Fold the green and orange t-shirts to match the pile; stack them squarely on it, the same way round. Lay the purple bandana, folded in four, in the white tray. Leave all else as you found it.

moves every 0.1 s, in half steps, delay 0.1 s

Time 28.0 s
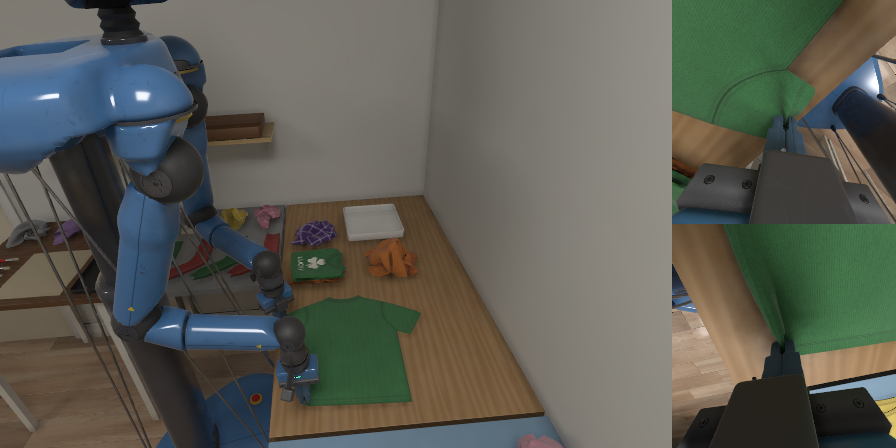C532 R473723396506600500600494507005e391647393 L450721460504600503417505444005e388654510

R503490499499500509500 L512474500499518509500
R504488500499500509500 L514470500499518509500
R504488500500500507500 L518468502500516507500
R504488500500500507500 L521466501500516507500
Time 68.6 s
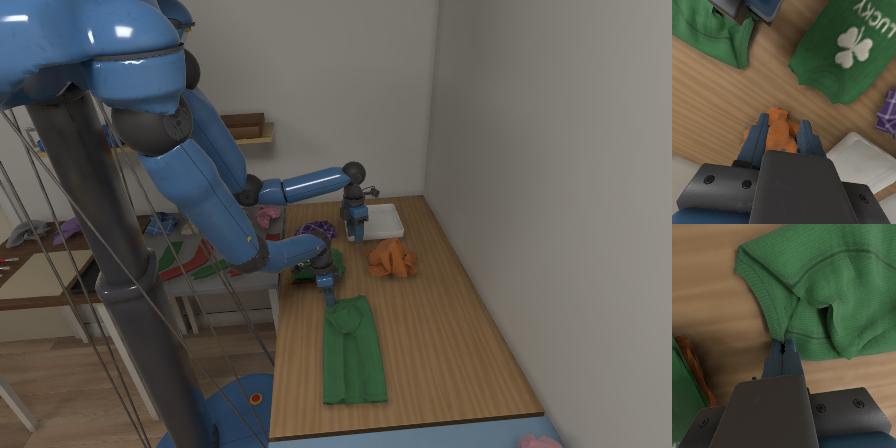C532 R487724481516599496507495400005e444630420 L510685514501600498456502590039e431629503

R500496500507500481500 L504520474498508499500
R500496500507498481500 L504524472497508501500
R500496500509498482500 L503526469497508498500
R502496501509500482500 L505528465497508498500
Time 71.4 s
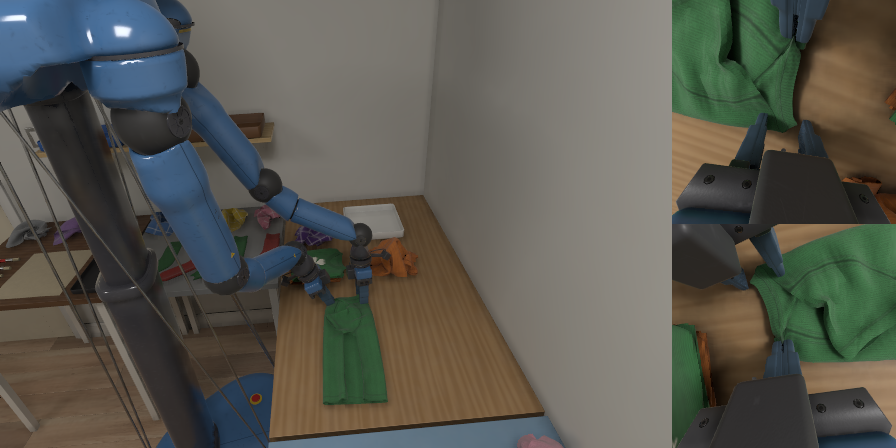C532 R488722481542591508509505400002e436633411 L513725487501599490483510598042e446623497

hold
L500504500500500500495
hold
hold
hold
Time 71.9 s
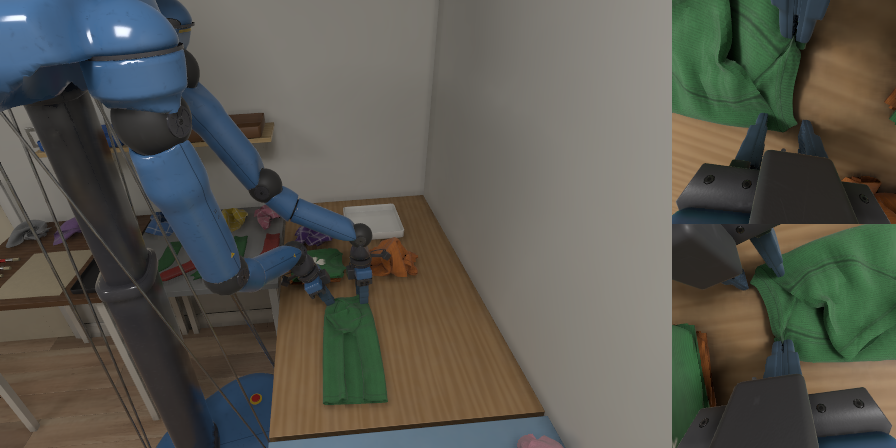C532 R488722481542591508509505400002e436633411 L513725487502599490482510598037e446623496

L500502500499500502496
hold
L499502497498500499496
hold
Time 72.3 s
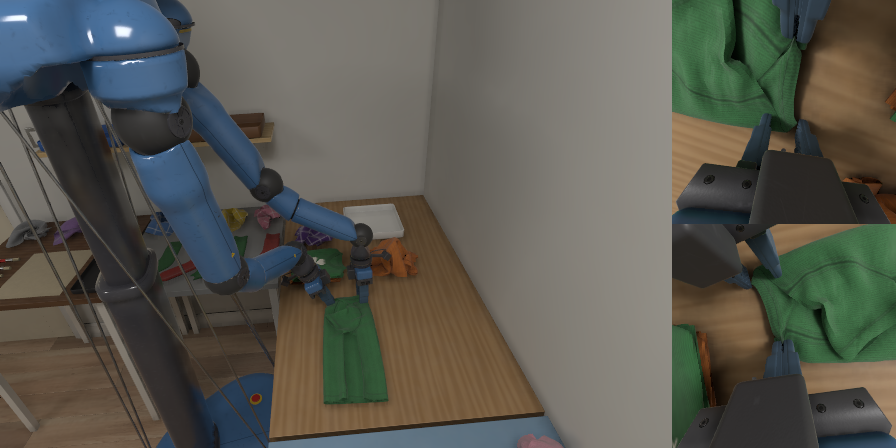C532 R488722481542591508509505400002e436633411 L514725487501599490482510598029e446622496

L499502497500500500495
L499502494
L498502496500500500497
L499502497
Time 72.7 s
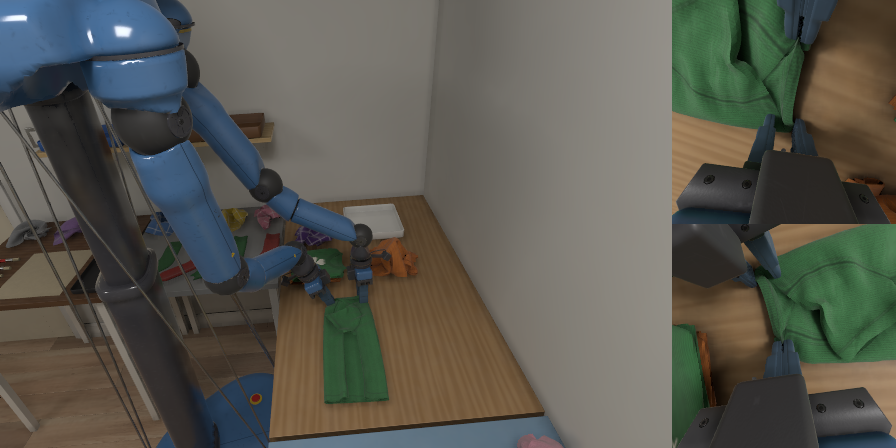C532 R488722481542591508509504400002e436633411 L514725486502599489482511598022e446623496

L499502497500500500495
hold
L498504499502500501497
L498504496
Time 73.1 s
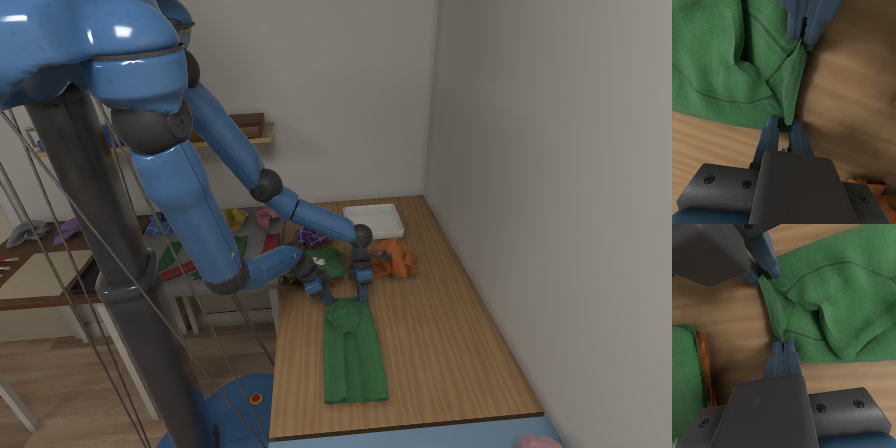C532 R488722481542591508509505400002e436633411 L514725486502599489482511598015e446623496

L498502496500500500493
L498504496500500500493
hold
L498504496
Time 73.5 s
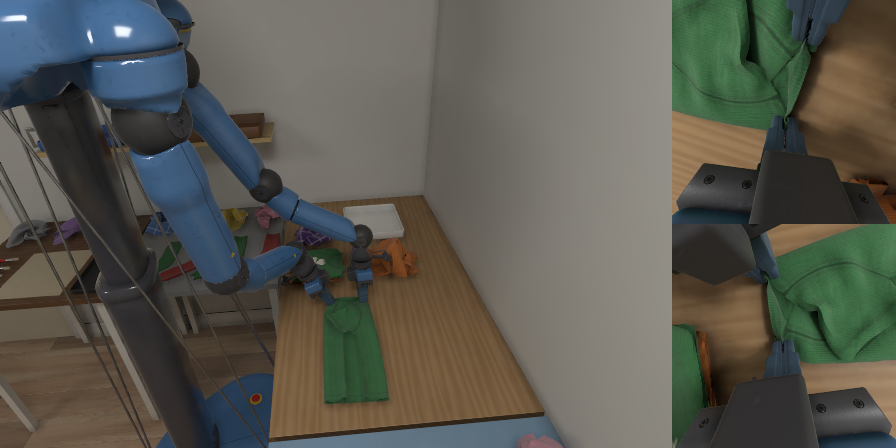C532 R488722481542591508509505400002e436633411 L514725485502599489483511598007e446623496

L497504493
hold
hold
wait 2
R503490492500496500500 L498492496499496502500
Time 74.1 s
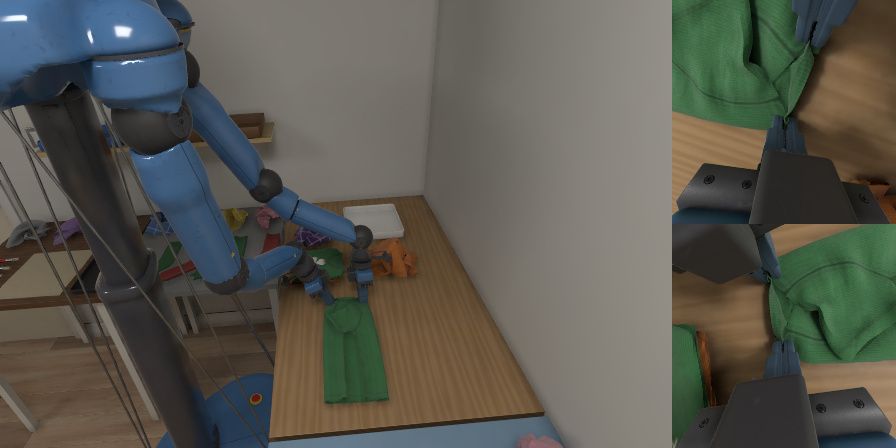C532 R488722481542591508509504400002e436633411 L514725484502599489482511598006e446623495

R502478485499492502500 L497480493499492502500
R502474482496490502500 L496474491502490501500
R500476481496488502500 L498472492502490501495
R501474484497488501500 L497472493499490502500
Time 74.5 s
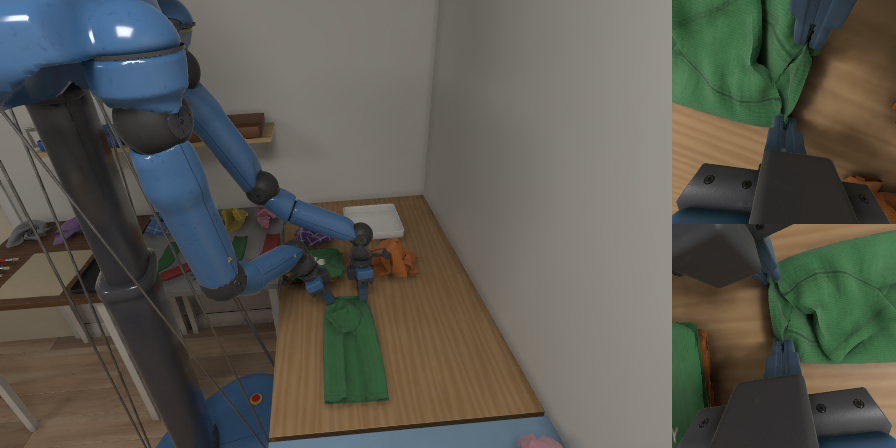C532 R488719479540591509514503401002e435634406 L514721483501599490478510597005e443625495

R501476484497490501500 L498470492499490502500
R502476485498490503500 L498472492500490500500
R502476482498488503500 L500472493500490500500
R502476482496488502500 L499472494501490503500
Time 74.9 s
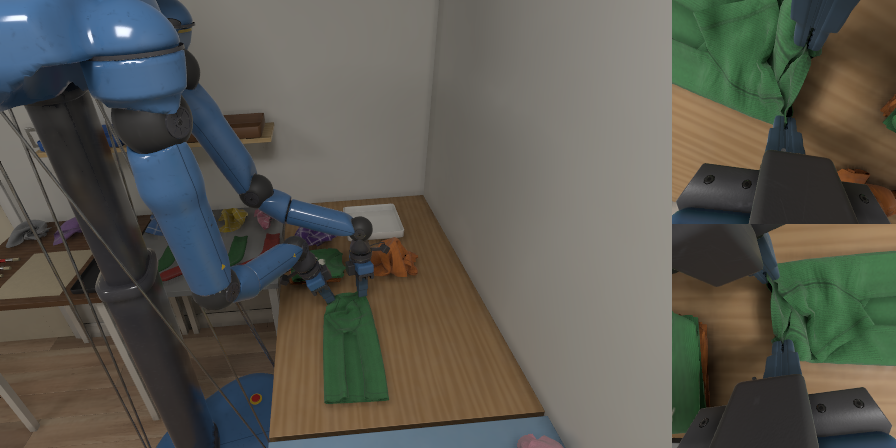C532 R489712475537592511523502403002e432634399 L513714481502599490469510595003e437627495

R502476482496490502500 L498472492501490503500
R501474484497490501500 L498472492499490502500
R501476484497490501500 L498472492499488502500
R501476484496490502500 L500474493500488500500
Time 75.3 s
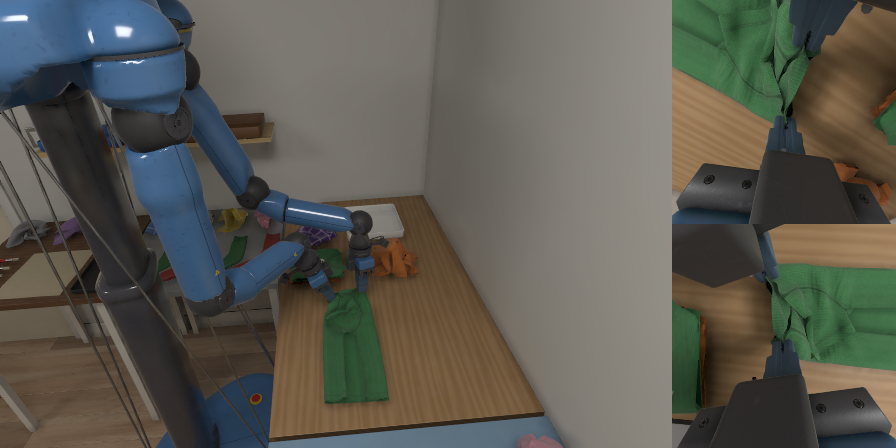C532 R489707471535593512531500405002e430634395 L513708479501599490462510592003e436628495

R502476482496488502500 L499474494500490500500
R502476482498488503500 L497472493499490502500
R502476485499490502500 L498474492499490502500
R501486491 L499484494
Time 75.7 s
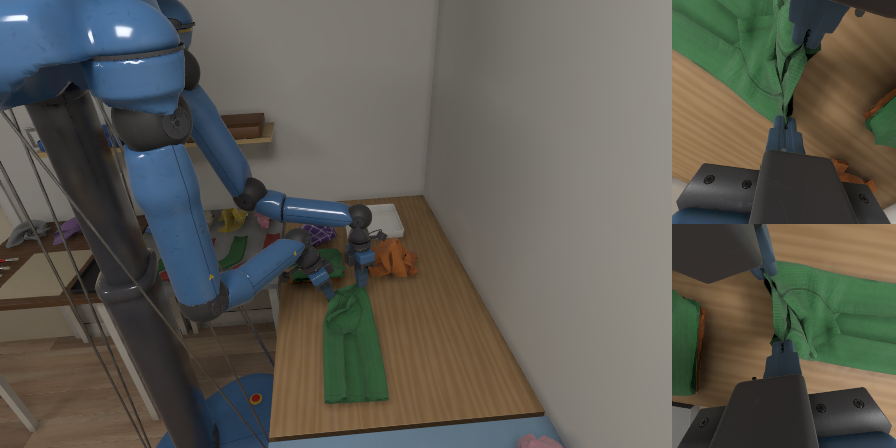C532 R489702467532594512538499408002e429634393 L513702478501599489455510589003e434628494

R499496497
hold
hold
hold
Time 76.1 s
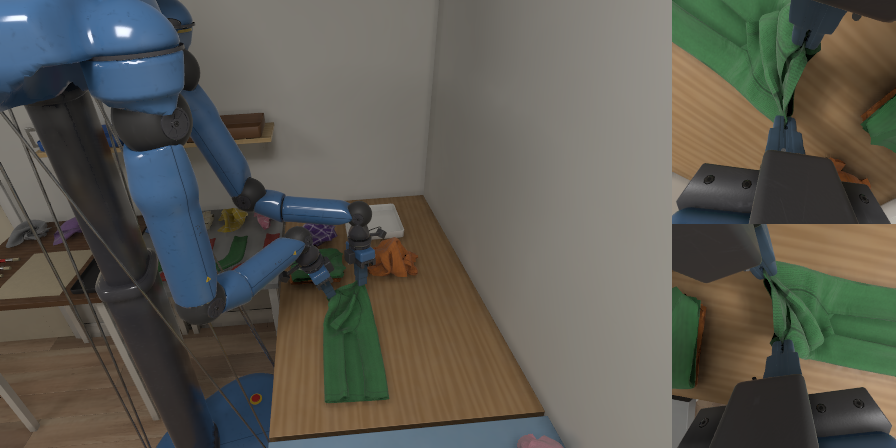C532 R489700466532594513540499409002e428634392 L512700477501599489453510588003e433628494

hold
R500480488497492498500 L497480493499492497500
R501460477495484497500 L493458489499486494500
R501452472495482497500 L491452487499484494500
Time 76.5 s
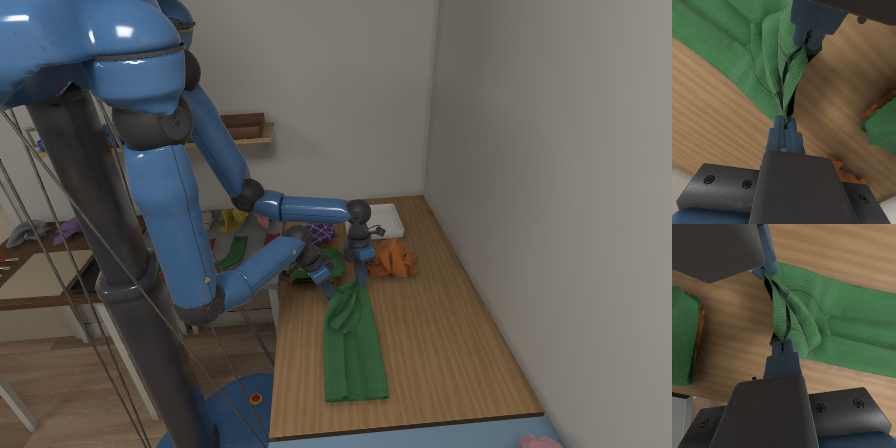C532 R490696464532594513546497411002e426634390 L512696476504599489449512585003e431629494

R501452472494482494500 L491454487498484496500
R502454475494484494500 L491456487496484495500
R503456476495484497500 L493454489497484493500
R502456478495484497500 L493456489497484493500
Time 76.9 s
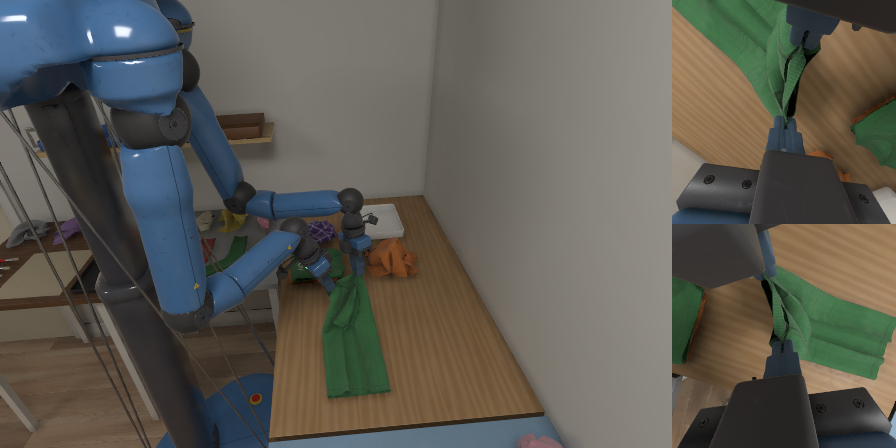C532 R490686458534593514557492418002e423634385 L510686473510599488439516578003e426631494

R502456478494484494500 L495456490496484495500
R503456481494482494500 L493456493498484496500
R500456481495482497500 L491456492499484494500
R501456484495484497500 L493456493497484493500
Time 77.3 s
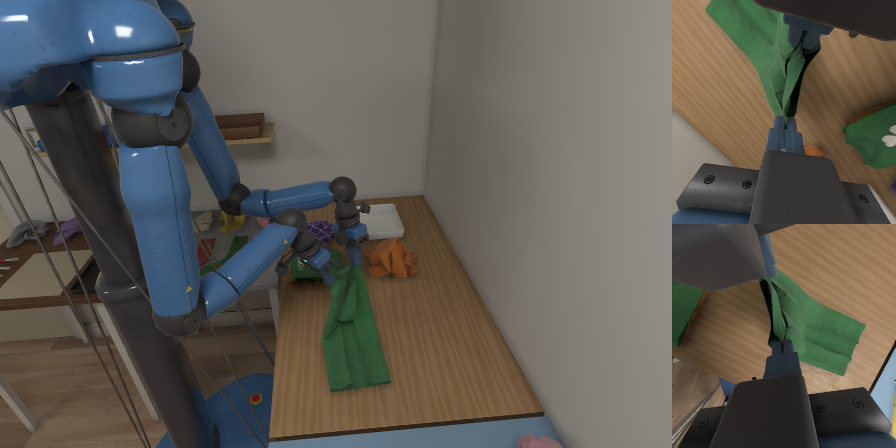C532 R490677454535592515566487426002e421633383 L509677472515598488432519571003e423632494

R502456485494484494500 L492456495497484493500
R503458488494484494500 L492458497499484494500
R502458489495484497500 L492458497496484495500
R501456491494482494500 L492456497494484494500
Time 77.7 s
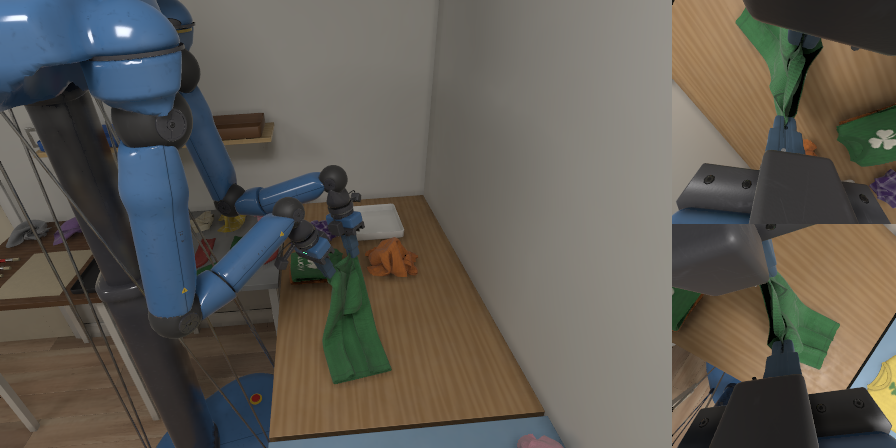C532 R491666450536592516575482436002e419633382 L507666470522597488424525560003e419633495

R503454492492482490500 L491456499495482492500
R504456490492484490500 L490456501494482491500
R505454492492484490500 L490454501494482491500
R507454493492484490500 L488454500494480491500
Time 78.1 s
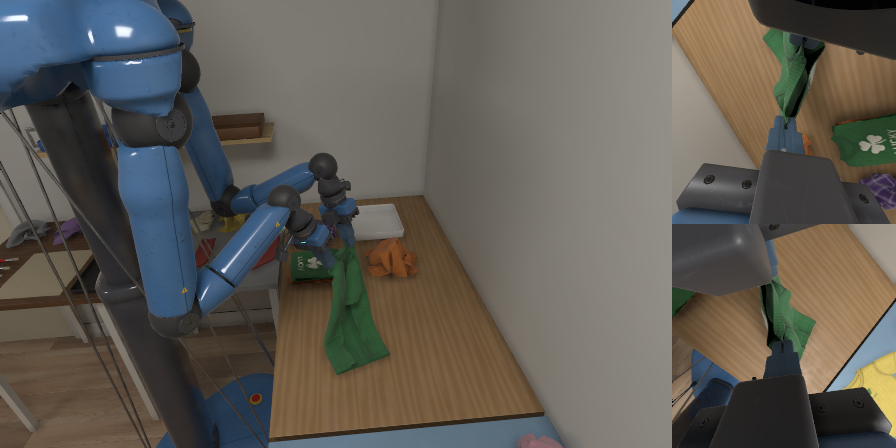C532 R492656448541590516581473448002e419633383 L505656470530595487418532548003e416633495

R508454495491484492500 L488454500494480491500
R508454495492484490500 L490454501494482491500
R509454494490484489500 L492456502494482491500
R510456495490482489500 L492458502494482491500
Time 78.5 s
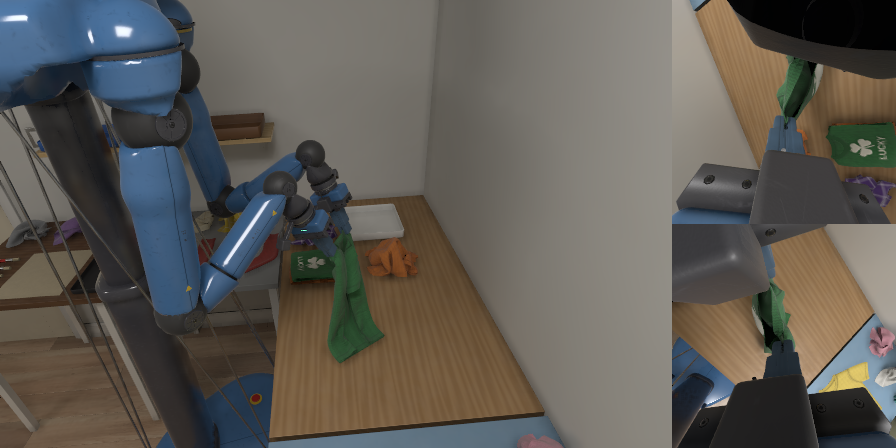C532 R493647447545588516584465459002e421633384 L503647470537592487415539536003e414633495

R509458496492482490500 L492458502492482490500
R511460498492484490500 L493460503492480490500
R511464498491484492500 L493464503494480491500
R510466499492484490500 L497466505494482491500
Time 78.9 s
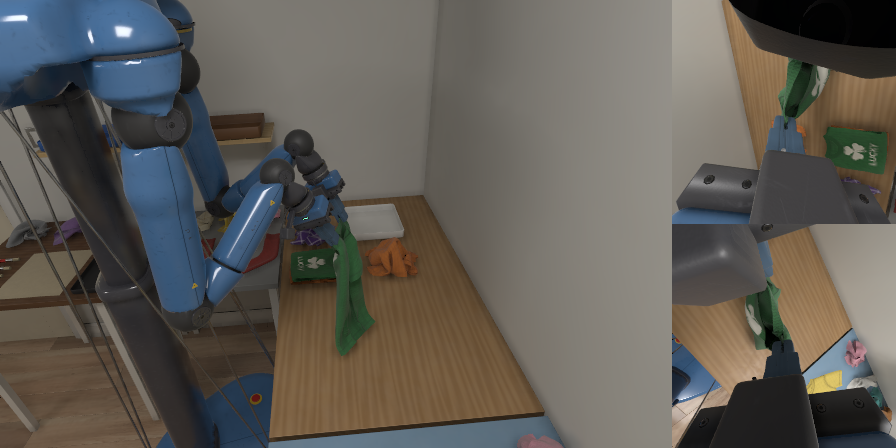C532 R495638446549586516586456472002e423634387 L501638471546588489414547521003e413634495

R509468501492484490500 L498468506494482491500
R510472504493486493500 L500472507495484492500
R509474508494490494500 L500474512496488495500
R511474516494492494500 L501474517496490495500
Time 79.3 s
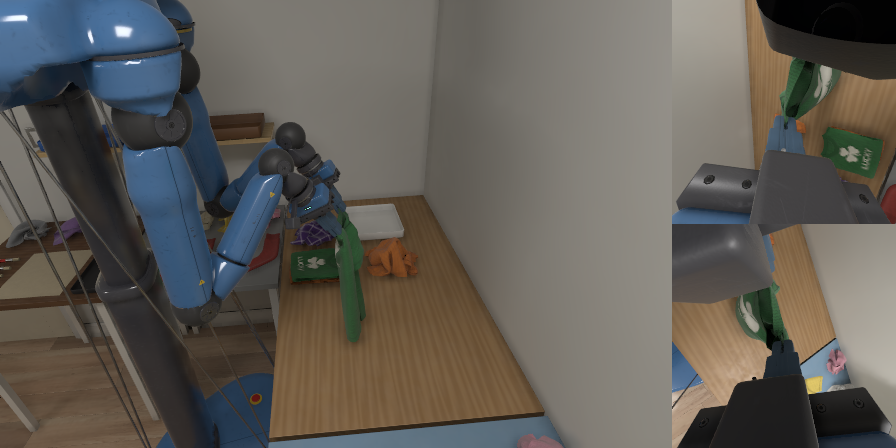C532 R498631447553583517585449485002e427634392 L500630473552585491415553507003e412634495

R511476524494492494500 L501476524496490495500
R510478530494492494500 L501478532496490495500
R509478534494492494500 L501478536493492496500
R510480540494490494500 L500480538493490496500
